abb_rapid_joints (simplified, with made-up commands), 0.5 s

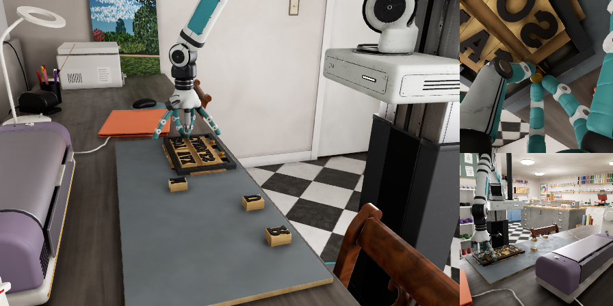R joints 31 53 94 -3 32 58, 538 -296 46, 0 -3 -100, 5 -100 3, 15, tips 0 -15 146, 101 -33 138, 9 13 147, -8 13 147, -101 -33 139. Torso joints 762. Base. Camera 622 858 436, -18 -91 -37, -98 19 1
MoveAbsJ [31.2,53.4,94.0,-2.8,31.7,58.1], v10, fine, tool0;
g_MoveTo 14.6;
Set_thumb [0.0,-15.3,146.3];
Set_index [101.3,-32.8,138.0];
Set_middle [8.8,12.8,146.8];
Set_ring [-7.8,12.9,146.7];
Set_little [-101.2,-32.6,138.6];
Set_torso [761.6];
Set_base [0.0,0.0,0.0];

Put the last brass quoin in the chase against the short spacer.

MoveAbsJ [31.2,53.5,94.0,-2.9,31.6,58.2], v10, fine, tool0;
g_MoveTo 23.8;
Set_thumb [0.0,-21.6,147.1];
Set_index [101.4,-32.7,138.0];
Set_middle [10.9,15.9,146.7];
Set_ring [-10.1,16.0,146.7];
Set_little [-101.1,-32.5,138.7];
